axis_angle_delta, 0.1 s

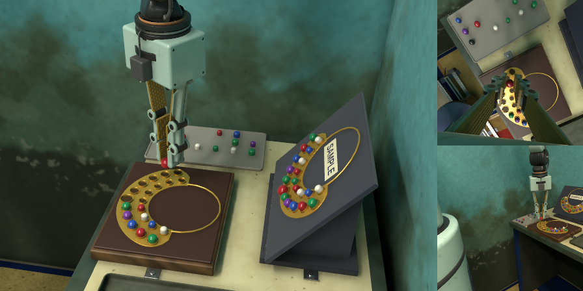R 737 321 86, 2 2 -100, 81 -58 1, 18. Camera 933 -467 639, -11 83 -55, 99 15 3

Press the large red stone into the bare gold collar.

position: -3.2 -4.6 -0.3; rotation: -0.23 0.30 0.93 3.7; gripper: 0.0
